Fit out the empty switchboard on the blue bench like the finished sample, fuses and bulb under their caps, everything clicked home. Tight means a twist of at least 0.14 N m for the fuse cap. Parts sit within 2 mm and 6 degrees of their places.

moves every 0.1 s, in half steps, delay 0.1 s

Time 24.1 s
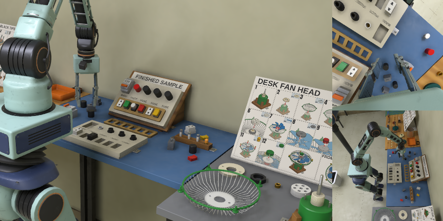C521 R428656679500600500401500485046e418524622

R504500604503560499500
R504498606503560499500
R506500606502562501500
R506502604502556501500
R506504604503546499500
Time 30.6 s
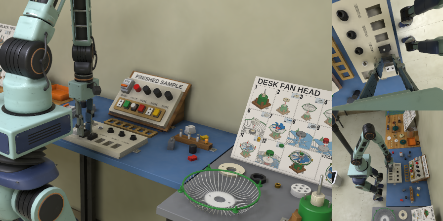C521 R433667629501600500445501416031e428513606

R500506500
hold
hold
R500504500502500501515
hold
R500504500500500500500
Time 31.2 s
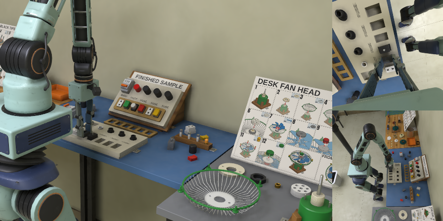C521 R433667629501600500445501416033e429513606

hold
hold
hold
R500492500
R500476500
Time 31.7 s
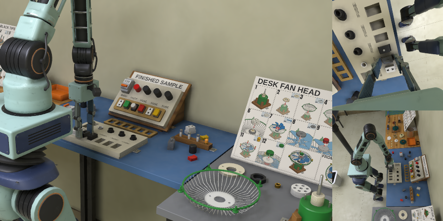C521 R433667629501600500445500416046e429513606

R501460513500502500500
R497452538500506500500
R495458565500512500500
R492476586500522500500
R492490598499530502500e485520541
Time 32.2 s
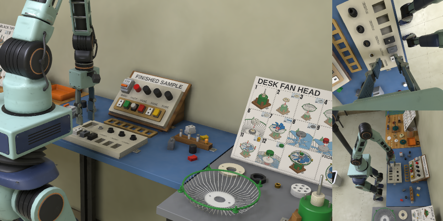C521 R432657641501600500437501422046e426509601

R493496601499532502500e484526548
R493498601500534500500e488530549
R493500601503534499500
R493500601503532499500
R492498598502532501500
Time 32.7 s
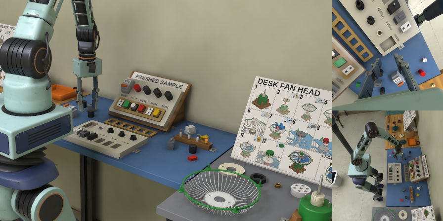C521 R430656669500600500416500445046e423518615

R492498598502532501500
R493500599501534498500
R493502601501532498500
R491506600503526499500
R493510584502518501500
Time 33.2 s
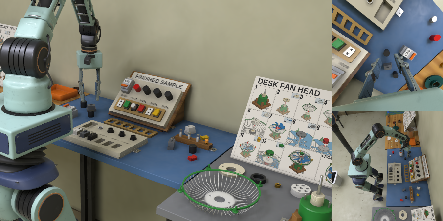C521 R427656696500600499404500472046e418531629

R496518561502510501500
R499516534
R499508513
hold
hold
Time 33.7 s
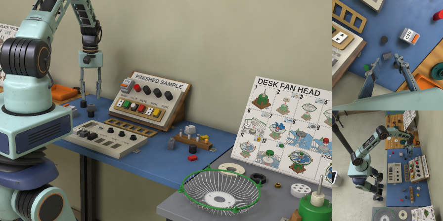C521 R427659705500600500403500476046e418539634

hold
R502518501
R503538503500502500500
R503548503
R499542502
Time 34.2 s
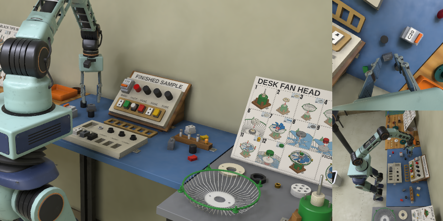C521 R427665705500600500403500477046e418543636

R500524500
hold
hold
hold
R500500500500500500460
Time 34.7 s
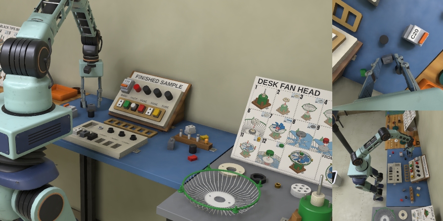C521 R427668705500600500403500477046e419545637

R500500500500500500460
R500500500500500500460
R500500500500500500464
hold
hold
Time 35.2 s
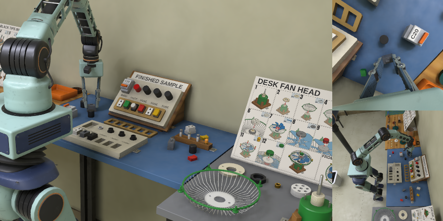C521 R427668705500600500403500477031e419545637

R500496500
R501478498
R501456492500498500500
R506438470500492500500
R512432444500484500500
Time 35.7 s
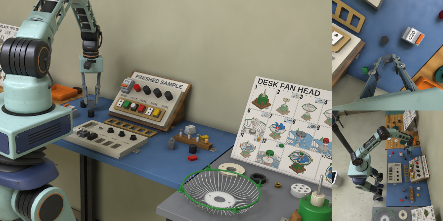C521 R428660702500600501403500474031e419538633

R520446422500478500500
R523468408498474499500
R524486400497474501500
R525496398497474501500
R526500396497472501500
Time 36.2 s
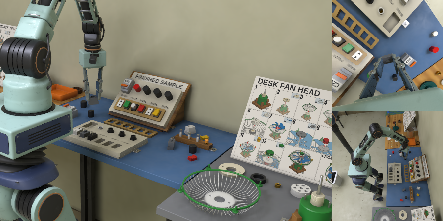C521 R434652678500600501412501453031e424520617

R525500398498472499500
R523500397498472499500
R523500397498474499500
R526500396497474501500
R527500399497472501500
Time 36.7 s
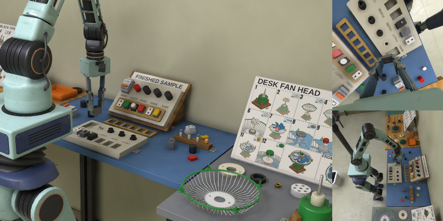C521 R441652650501600501427501432031e429510601

R525502398498472499500
R524504400498474499500
R524514402498478499500
R522526410497482501500
R515536437
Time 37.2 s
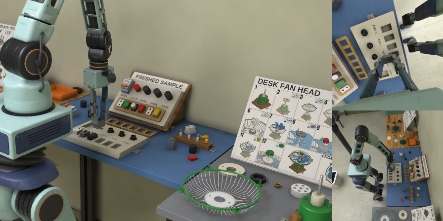C521 R447656623500600501444501417031e434506589

R508540464498496499500
R504526486
R499508497
hold
hold
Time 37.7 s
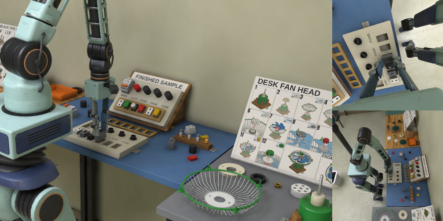C521 R448661618501600500445500416031e436509593

R502506501
R500512500
R500516500
R500516500
R500516500
